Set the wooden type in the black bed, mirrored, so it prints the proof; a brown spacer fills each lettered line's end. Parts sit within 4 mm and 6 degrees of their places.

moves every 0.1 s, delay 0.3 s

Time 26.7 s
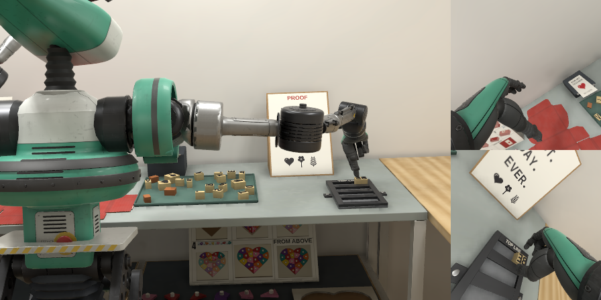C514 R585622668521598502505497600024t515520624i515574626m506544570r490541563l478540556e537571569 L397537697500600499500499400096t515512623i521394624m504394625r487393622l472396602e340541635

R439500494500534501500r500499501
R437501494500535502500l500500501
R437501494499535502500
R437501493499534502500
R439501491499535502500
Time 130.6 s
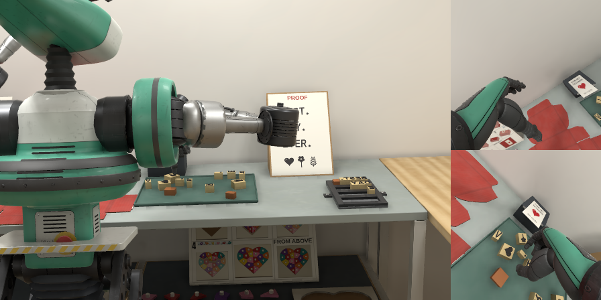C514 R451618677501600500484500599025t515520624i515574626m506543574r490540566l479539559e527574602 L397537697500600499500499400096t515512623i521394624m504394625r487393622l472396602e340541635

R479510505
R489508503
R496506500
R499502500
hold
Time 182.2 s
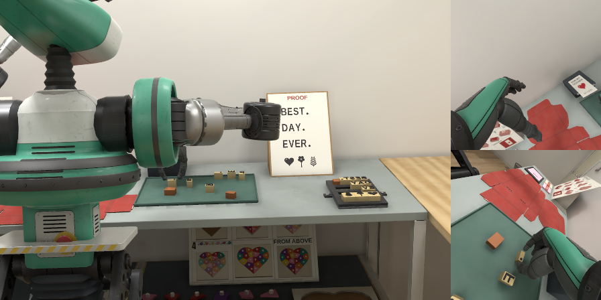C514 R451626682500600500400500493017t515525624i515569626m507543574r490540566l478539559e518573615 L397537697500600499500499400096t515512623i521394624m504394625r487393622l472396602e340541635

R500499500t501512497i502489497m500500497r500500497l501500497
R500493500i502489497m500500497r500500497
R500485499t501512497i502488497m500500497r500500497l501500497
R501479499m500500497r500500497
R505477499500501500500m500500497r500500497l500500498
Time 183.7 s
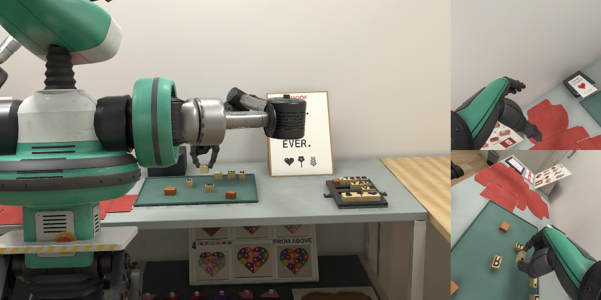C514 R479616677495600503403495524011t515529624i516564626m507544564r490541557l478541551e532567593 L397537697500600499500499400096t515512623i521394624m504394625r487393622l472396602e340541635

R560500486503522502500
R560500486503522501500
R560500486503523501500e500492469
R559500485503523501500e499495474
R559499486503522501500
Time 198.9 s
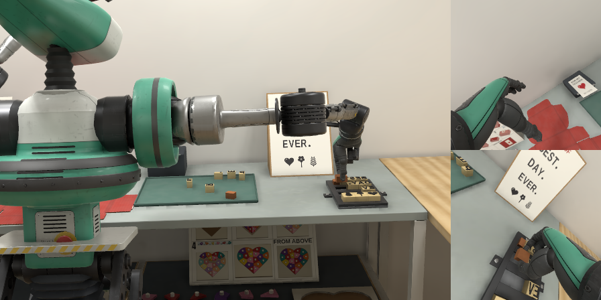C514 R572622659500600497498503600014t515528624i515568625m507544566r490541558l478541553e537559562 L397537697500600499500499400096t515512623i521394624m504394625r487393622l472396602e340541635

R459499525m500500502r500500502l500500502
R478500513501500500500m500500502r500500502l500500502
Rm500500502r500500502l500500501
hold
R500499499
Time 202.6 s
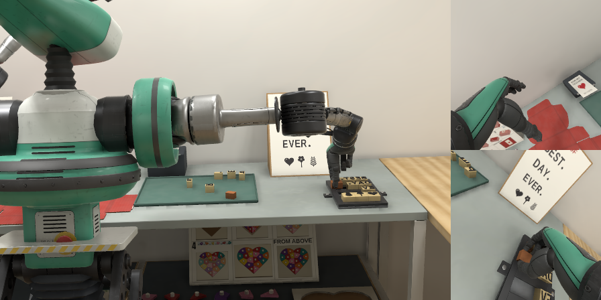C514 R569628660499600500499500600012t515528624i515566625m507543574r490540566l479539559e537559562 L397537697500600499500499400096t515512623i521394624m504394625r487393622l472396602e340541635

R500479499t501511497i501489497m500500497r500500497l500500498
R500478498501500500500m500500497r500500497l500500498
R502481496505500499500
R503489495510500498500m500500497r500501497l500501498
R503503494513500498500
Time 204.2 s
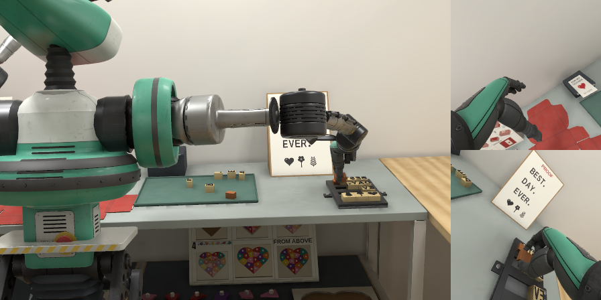C514 R571622658503597524498476597011t515529624i515565625m507545563r490542556l478542551e536558551 L397537697500600499500499400096t515512623i521394624m504394625r487393622l472396602e340541635

R505508499
R503507499
R501506499
R501504496
R500502494499500500500
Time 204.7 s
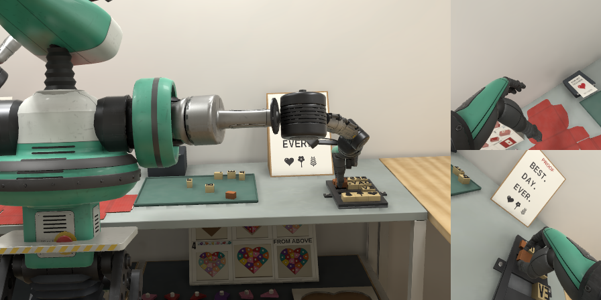C514 R572627658501597523501477597011t515529624i515565625m507545563r490542556l478542551e536559553 L397537697500600499500499400096t515512623i521394624m504394625r487393622l472396602e340541635

R500502497494500501500
R501502502487499502500
R500501504484499502500
R500501504484500502500
R500501503490501502500
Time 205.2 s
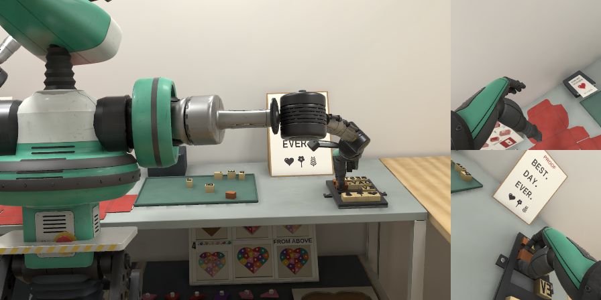C514 R572628657500598520500480598011t515531624i515567625m507545563r490542556l478542551e536559553 L396537696500600499500499400096t515512623i521394624m504394625r487393622l472396602e340541635

R500501502
R500500501499500501500
R500500501
hold
hold
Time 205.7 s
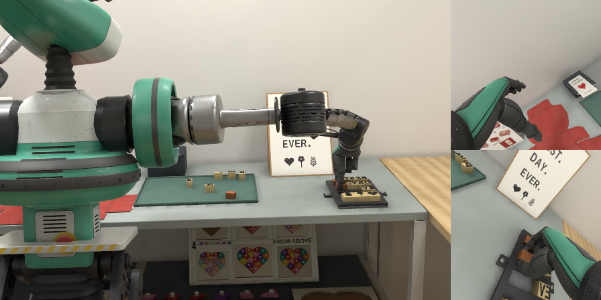C514 R572629658497600499501501600011t515530624i515566625m507545563r490542556l478542551e537559562 L397537697500600499500499400096t515512623i521394624m504394625r487393622l472396602e340541635

hold
R499501500t500505499i501494499
Rt499500500i500499500
Rt500499500i500501500
R500500500t500499500i500502500
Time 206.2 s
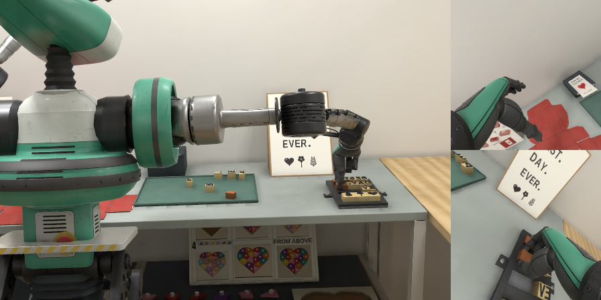C514 R572629658496600499500501600011t515530624i515566625m507545563r490542556l478542551e537560563 L397537696500600499500499400096t515512623i521394624m504394625r487393622l472396602e340541635

Rt500499500i500503500
R500499501t500498500i500503500
Ri500503500
R500497500m500500501r500500501l500500501
R500493499t500498500m500499505r500500503l500498504
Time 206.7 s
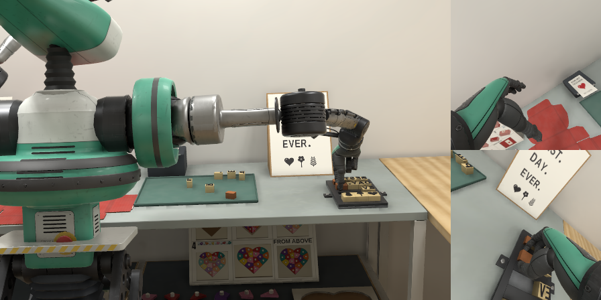C514 R572629658496600499500501600014t515527624i515567625m507545563r490542556l478542551e537560563 L397537697500600499500499400096t515512623i521394624m504394625r487393622l472396602e340541635

R500490500m499499506r500499504l500499503
R500487500m499500506r500498507l500499504
R500485500m500500506r500499505l500500503
R499490500t501499500m500499504r500500504l500500503
R500496500m500499503r500500502
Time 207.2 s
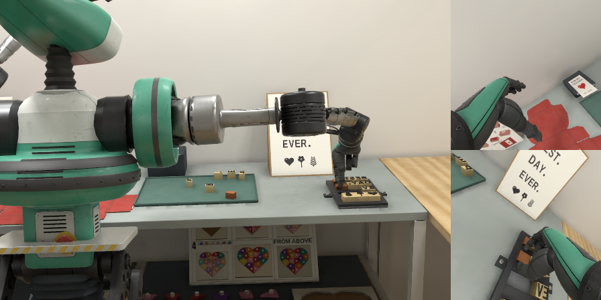C514 R572627658497600499500501600018t514525624i515570625m507544567r490542559l478541554e537559562 L397537697500600499500499400096t515512623i521394624m504394625r487393622l472396602e340541635

Rm500500502r500500502l501500501
Rl501498502
R498498500t500502500i500498500
R492492504t500501500i500499500
R484487509t500506499i501495499m500500499r500500499l500500499
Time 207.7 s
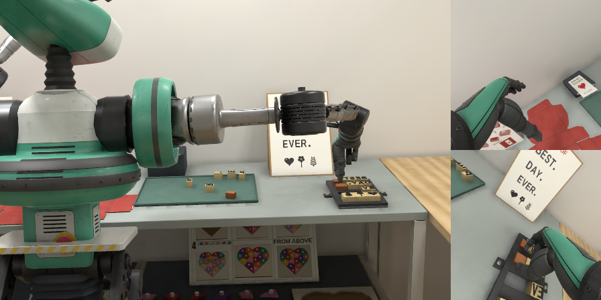C514 R572623658497600499500501600019t515524624i515571625m506543574r490540565l478541557e537559562 L397537697500600499500499400096t515512623i521394624m504394625r487393622l472396602e340541635

R472490516500499500500t500502500i500497500m499500500r499500500l500500501
R463496522t500502500i500497500r500500499l501500500
R455499528500499499500t500499501i500501501m500500501r500500501l500500501
R450500530500499499500t500501500i500499500
R447500531t500507499i500493499m500500498r500500498l500501499
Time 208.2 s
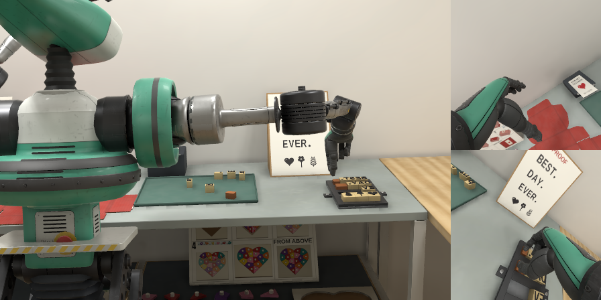C514 R565619662497600499500501600013t515528624i516567625m506543574r490540566l478539559e537558561 L397537696500600499500499400096t515512623i521394624m504394625r487393622l472396602e340541635

R447500532500499500500t500499500i500499500m500501500r500500499l501500500
R446500532t500498500m500500501r500500501
R446500531500499499500t500496501r500500501
R447500531i499501500
R448500531500499499500e494510534
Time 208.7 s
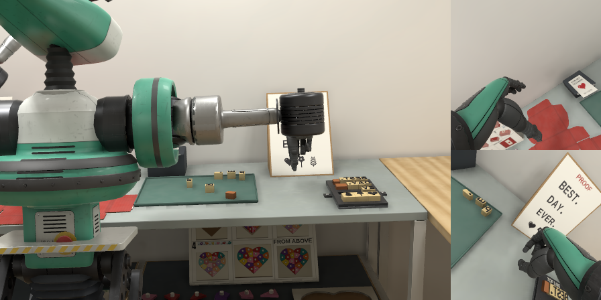C514 R539619677498600499499501600008t515530624i516563625m506543573r490540565l479539559e537561569 L397537696500600499500499400096t515512623i521394624m504394625r487393622l472396602e340541635

R450500529
R454499527
R463503522500499500500
R472505517
R481508510
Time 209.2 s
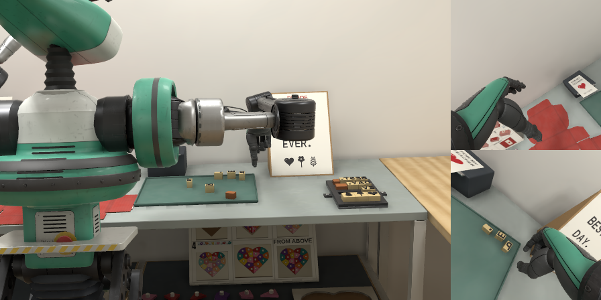C514 R511619692500600499497501600014t515526625i515566625m506543575r490540566l479539559e534567586 L397537697500600499500499400096t515512623i521394624m504394625r487393622l472396602e340541635

R489508505501499499500
R495505502
R499501501500500500500
R500500500
hold
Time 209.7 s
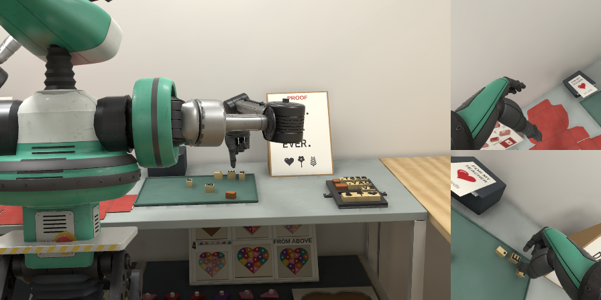C514 R497622700500600498497502600014t515526625i515566625m506543575r490540566l479539559e530571597 L397537697500600499500499400096t515512623i521394624m504394625r487393622l472396602e340541635

R500501499
R499508497501500500500
R499515495501500501500
R499516496
R499511499
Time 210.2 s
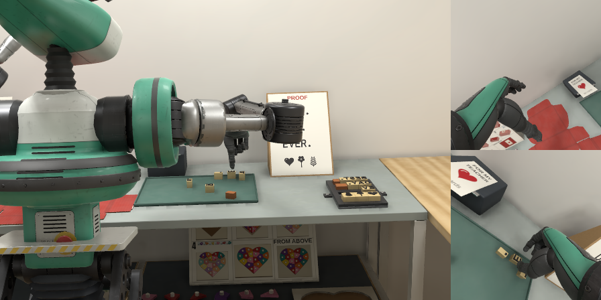C514 R496623700500600499496501600014t515526625i515566625m506543575r490540566l479539559e530571597 L397537697500600499500499400096t515512623i521394624m504394625r487393622l472396602e340541635

R499505500
hold
hold
hold
hold
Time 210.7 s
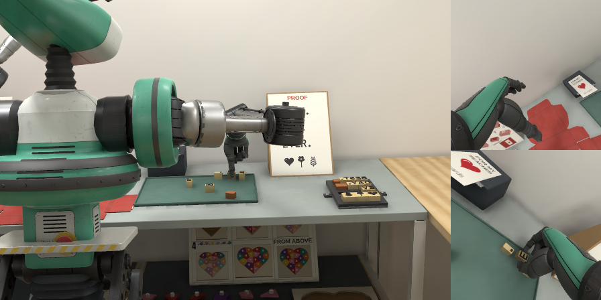C514 R496629699499600499496501600014t515526625i515566625m506543575r490540566l479539559e530572596 L397537697500600499500499400096t515512623i521394624m504394625r487393622l472396602e340541635

Rt500504500i500497500
Rt500506500i500495500
Rt500506500
Rt500506500i501495500
Rt500503499i500497499m500500499
Rt500507498i501493498m500500498r500500498l500500499
Rt501511496i502489496m500500497r500500497l500500497
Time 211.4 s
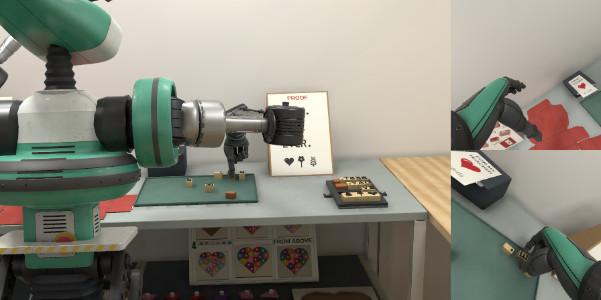C514 R496629699499600499496501600007t515532625i515562625m506543575r490540566l479539559e530572596 L397537697500600499500499400096t515512623i521394624m504394625r487393622l472396602e340541635

Rt501512496i502489496m500500497r500500497l501500497
R500498500i502489496m500500497r500500497l501501497
R500492500m500500497r500500497
R500485500m500500497r500500497l500500498
R500480498i501489497m500500497r500500497l500500498
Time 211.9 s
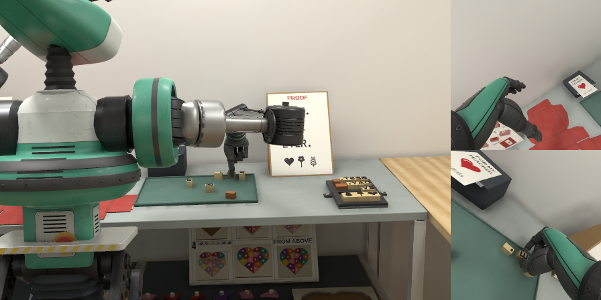C514 R496629699499600499496501600003t515534624i516560625m506543572r490540563l479539557e530572596 L397537697500600499500499400096t515512623i521394624m504394625r487393622l472396602e340541635

R501478496
R504482490m500500497r500501497l500501498
R507490483500501500500
R510498474m500500497l500501498
R512505468500502500500
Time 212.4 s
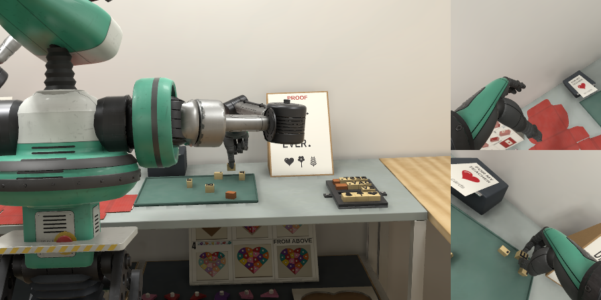C514 R496621698499600500496500600003t515534624i516560625m507544567r490540559l479540554e531570595 L397537697500600499500499400096t515512623i521394624m504394625r487393622l472396602e340541635

R511512470m500501498r499501499l500501499
R509516476500501500500
R506515484499501500500
R503512491r500502499
R501509497
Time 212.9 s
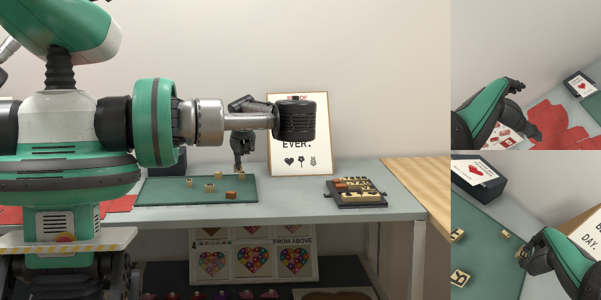C514 R502621685500600500499500600003t515534624i516560625m507544563r490541557l478541551e535567582 L397537696500600499500499400096t515512623i521394624m504394625r487393622l472396602e340541635

R501508499
R500505500
R500503500
hold
hold
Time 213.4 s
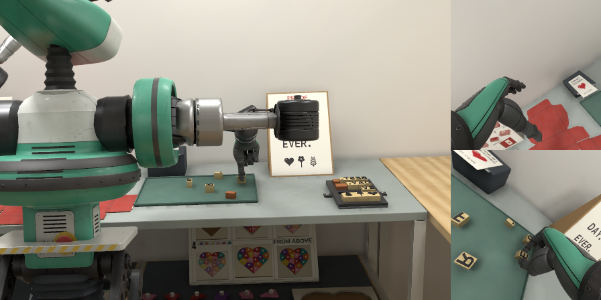C514 R503628681500600499500501600004t515534624i516560625m507545563r490543556l478542551e536566578 L397537697500600499500499400096t515512623i521394624m504394625r487393622l472396602e340541635

hold
R500500499t501505498i501494498
R500501499t500501500i500499500
R500500500t500499500i500501500
Rt500499500i500502500
R500498500t500498500i500502500
R500497500t500498500i499503500
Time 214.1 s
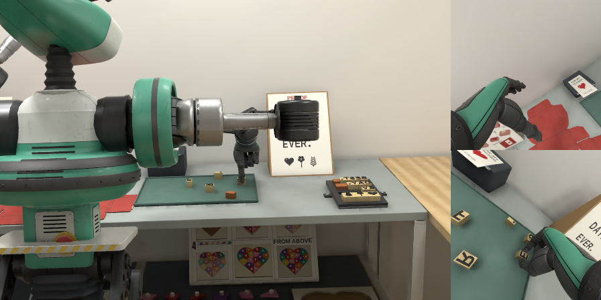C514 R503629681500600499500501600005t515533624i515560625m507545563r490543555l478542551e536566578 L397537697500600499500499400096t515512623i521394624m504394625r487393622l472396602e340541635

R499492500t500492500i499508500m500499504r500498504l500499503
R499486500501501500500t500489500i500510500
R500479499501505500500i500508500m500498505r500498507l501498506
R500476499500510501500m500500506
R500483500500518502500m500500506r500500504l500500503
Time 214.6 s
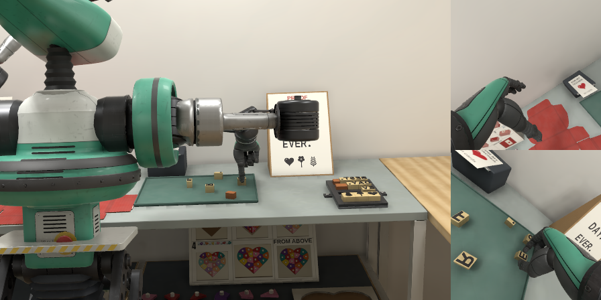C514 R503627681500600499500501600011t515529624i515566626m507544564r490542557l478541552e536566578 L397537697500600499500499400096t515512623i521394624m504394625r487393622l472396602e340541635

R500493500500525502500m500501505r500500502l500500502
R500499499500531502500r500500502
R499500499501535503500
R499500500501536502500r500500501l501500501e495504522
R499500499501537502500
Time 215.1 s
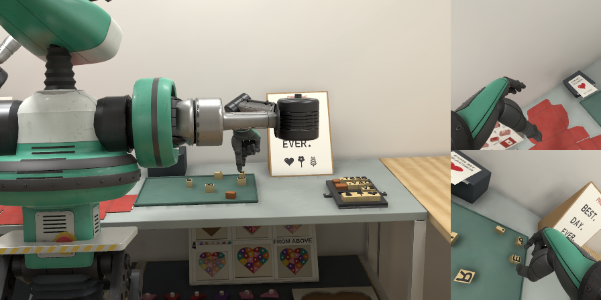C514 R504619681497600501525500597024t515520624i515574626m507543573r490541564l478540558e536565579 L397537696500600499500499400096t515512623i521394624m504394625r487393622l472396602e340541635

R500499499502537502500
R499501499502537501500
R499501499502536501500
R499501499502534500500
R499504499501528500500
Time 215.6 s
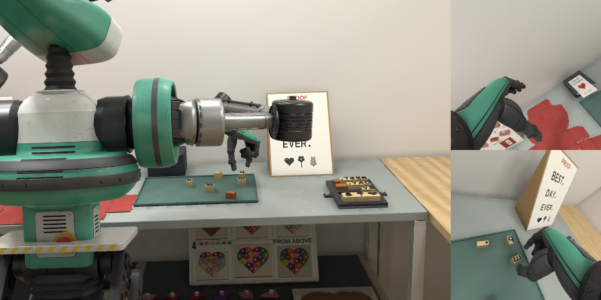C514 R503619681494600506575500566024t515520624i515574626m507544574r490540566l479539559e533568589 L397537697500600499500499400096t515512623i521394624m504394625r487393622l472396602e340541635

R499508500501522500500
R500510499501516500500
R500509499501510500500
R499505500500504500500
hold
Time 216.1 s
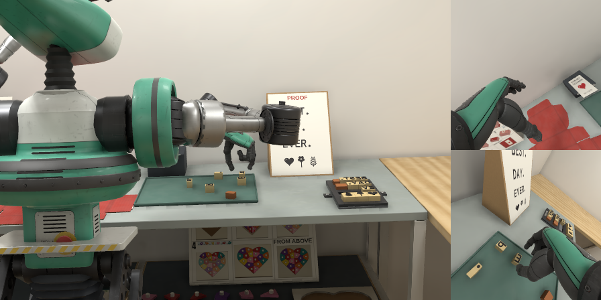C514 R503620681498599513599500513024t515520624i515574626m507544574r490541566l479539559e527573601 L397537697500600499500499400096t515512623i521394624m504394625r487393622l472396602e340541635

hold
R500500499500500500500
R500501499t500502500i500496500
R501508500500499500500t500508500i500494500
R502515500501498499500t500510500i500494500
R502515499t500504500i500494500
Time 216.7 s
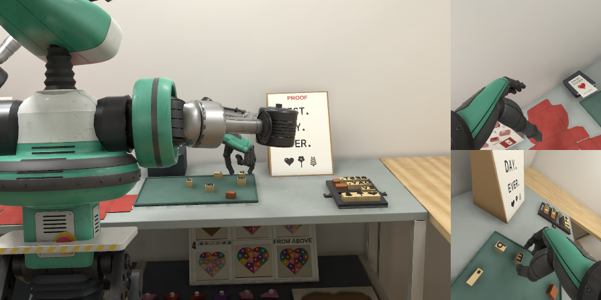C514 R503623681500599514600500500024t515520624i515574626m507544574r490541566l479539559e526574603 L397537697500600499500499400096t515512623i521394624m504394625r487393622l472396602e340541635

R501509500t500503500i500495500
Ri500496499
R500501500t501508498i501493498m500500498r500500498l500500498
Rt501512497i502489497m500500497r500500497
R500499499m500500497r500500497l500500497
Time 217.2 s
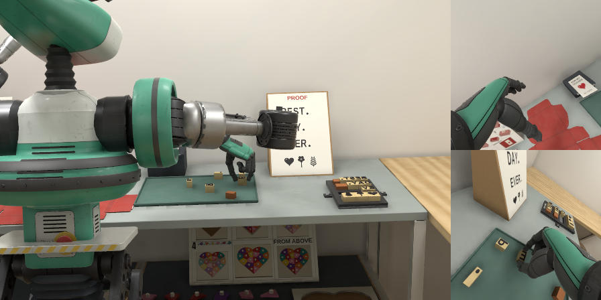C514 R504628681500599515600500502013t515527624i515566626m507544574r490541566l479539559e526576602 L397537697500600499500499400096t515512623i521394624m504394625r487393622l472396602e340541635

R500492499t501512497i502488497m500500497r500500497
R500485500m500500497r500500497l501501498
R501479499m500500497r500500497l501501498
R504478498e504489497
R512481494499496500500i501489497m500500497r500501497l500500498
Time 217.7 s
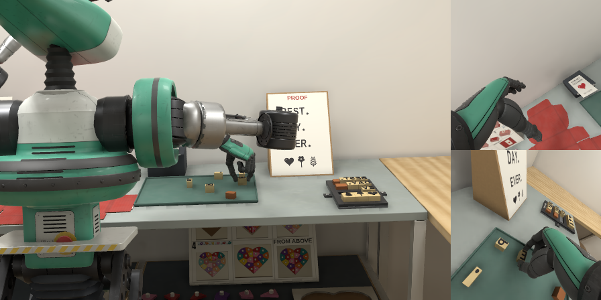C514 R504628680500599515600500502011t515529624i516565625m507544571r490540562l479539556e526576602 L397537697500600499500499400096t515512623i521394624m504394625r487393622l472396602e340541635

R521485490499490499500
R533491485500484498500m500500497r500501498l500500498
R542497480500479497500
R549500476500474496500m500501498r499501498l500501499
R552499475501470495500
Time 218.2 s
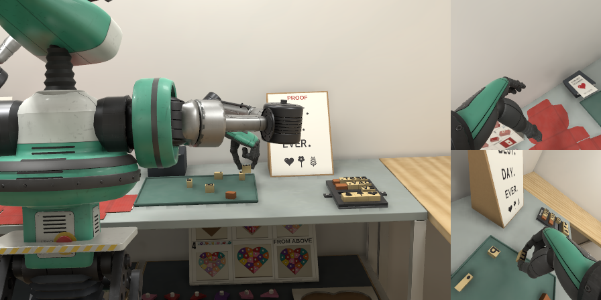C514 R507619679500599514600499506011t515529624i515565625m507544566r490541558l479540553e530571597 L396537697500600499500499400096t515512623i521394624m504394625r487393622l472396602e340541635

R553498474502469495500
R553498474502469496500
R553499474502469496500
R552499475503470496500
R545499479504475497500
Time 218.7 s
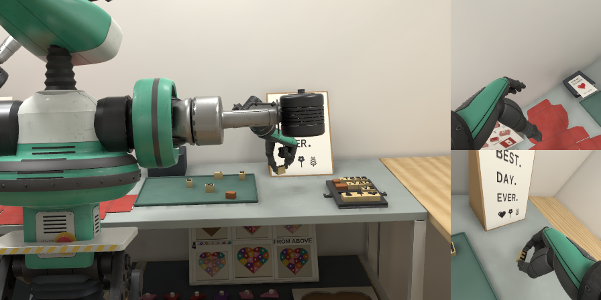C514 R535617667501599514584491554011t515529624i515565625m507545563r490542556l478541551e537559564 L397537697500600499500499400096t515512623i521394624m504394625r487393622l472396602e340541635

R536498483503480498500
R531498486503483498500
R531499486503485497500
R531500486503484497500e501522492
R529501486502483498500e503530496
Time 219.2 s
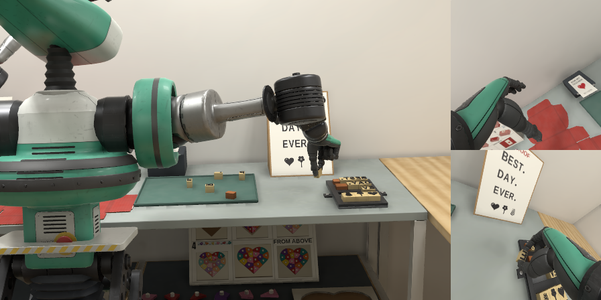C514 R558618657498598518547485587011t515529624i515564625m507545563r490542556l478541551e533549546 L397537696500600499500499400096t515512623i521394624m504394625r487393622l472396602e340541635

R527502487502482499500e503530501
R526506487502482499500e504528508
R524508489503483499500
R518509491502487499500
R510508495501492499500
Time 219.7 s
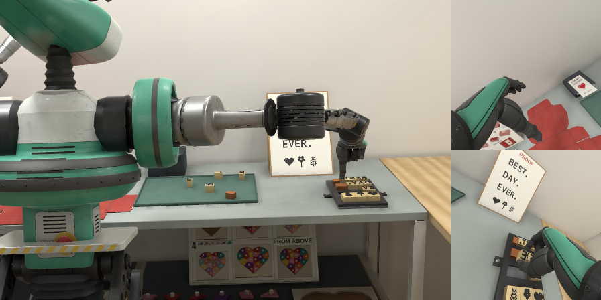C514 R575617650495598521519480596011t515529624i515564625m507545563r490542556l478541551e534559544 L397537696500600499500499400096t515512623i521394624m504394625r487393622l472396602e340541635

R504505498500496499500
hold
hold
hold
R500507499502501498500
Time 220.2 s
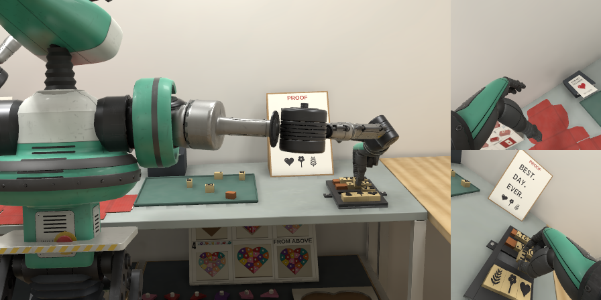C514 R583621647492597523499477597011t515530624i515564625m507545563r490542556l478541551e535565550 L397537697500600499500499400096t515512623i521394624m504394625r487393622l472396602e340541635

R499513498504501497500
R499513498
R500509498502500499500
R500506496
R500502494499500500500
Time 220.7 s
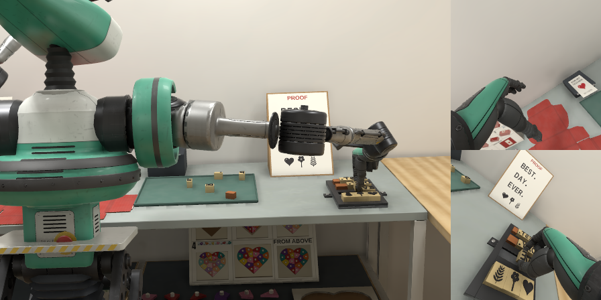C514 R583625646495596527499473596010t515530624i515564625m507545563r490542556l478541551e535566549 L397537697500600499500499400096t515512623i521394624m504394625r487393622l472396602e340541635

R500500497493500500500
R500500501487500500500
R500501504484500500500
R501501505484500500500
R502501504489500500500
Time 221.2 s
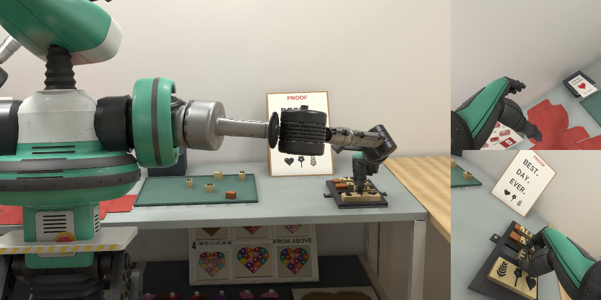C514 R583627645495597522498478598010t515531624i515566626m507545563r490542556l478541551e535566548 L397537697500600499500499400096t515512623i521394624m504394625r487393622l472396602e340541635

R503501502
R503500501499500501500
R503499501
hold
hold
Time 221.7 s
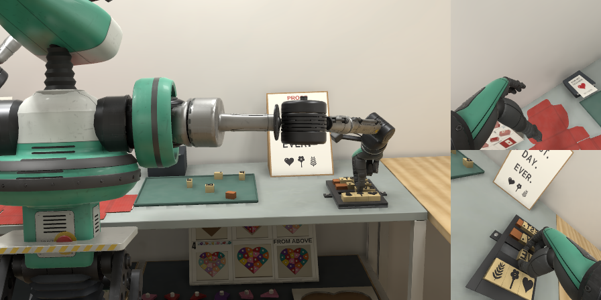C514 R584628646495600503499497600011t515531624i515566626m507545563r490542556l478541551e537563557 L397537697500600499500499400096t515512623i521394624m504394625r487393622l472396602e340541635

hold
R500500500t501505499i501493499
Rt500501500i500501500
Rt500499500
Rt500499500i500502500
Rt500498500i500502500
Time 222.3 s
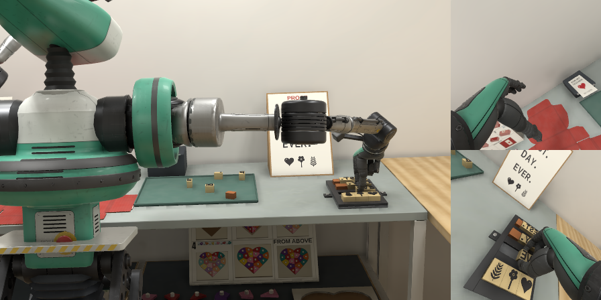C514 R584628647494600503499497600011t516530624i515566626m507545563r490542556l478541551e537563559 L397537697500600499500499400096t515512623i521394624m504394625r487393622l472396602e340541635

Rt500498500i500503500
Rt500498500i500501500m500500501r500500501
Rt500498500m500499505r500500503l500499502
Rt500498500m500498507r500499503l501498506
Rm499499507r500498507
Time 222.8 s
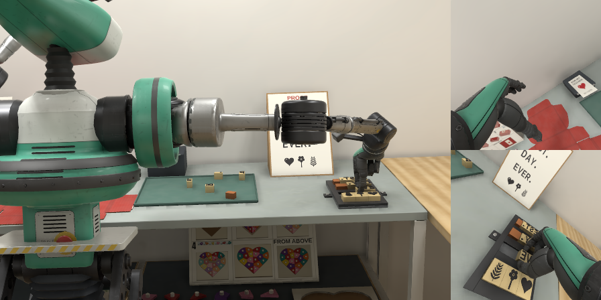C514 R584628647494600503499497600016t515527624i515570626m507545563r490542556l478541551e537563559 L397537697500600499500499400096t515512623i521394624m504394625r487393622l472396602e340541635

Rm499500505r500499505l500500503
R500499500r500500504l500500502
R500498500m500500502r500500502l500500502
R500497500r500500502
R500494499500500501500m500500501
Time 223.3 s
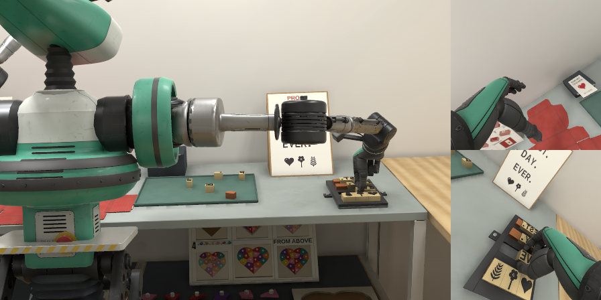C514 R584628647494600503499497600017t515525624i515570626m506543572r490540563l479539557e537563559 L397537697500600499500499400096t515512623i521394624m504394625r487393622l472396602e340541635

R500491499
R500488499
R499486500
R499489500
R500495500
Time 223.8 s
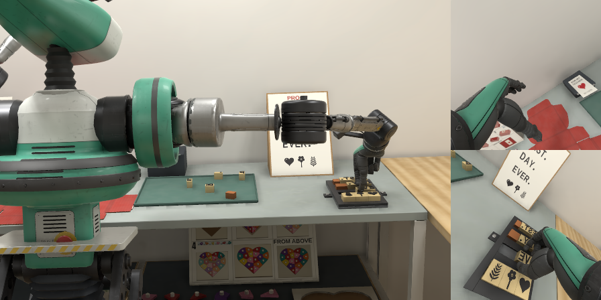C514 R584625647494600503499497600017t515525624i515570626m506543574r490540566l478539559e537563558 L397537697500600499500499400096t515512623i521394624m504394625r487393622l472396602e340541635

hold
R500500500
hold
R495496501500502500500t500495500i500504499
R487489503500505499500
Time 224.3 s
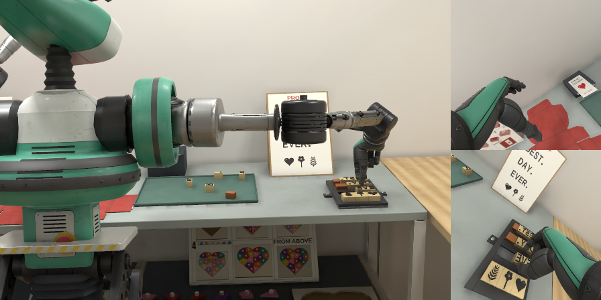C514 R584621647494600503499497600017t515525624i515570626m506543574r490540566l478539559e537562558 L397537697500600499500499400096t515512623i521394624m504394625r487393622l472396602e340541635

R476480505500510499500
R465472507500514499500i500501500
R456475509499518498500e493489474
R448486512499522498500e494488481
R443496514499524498500e496488490
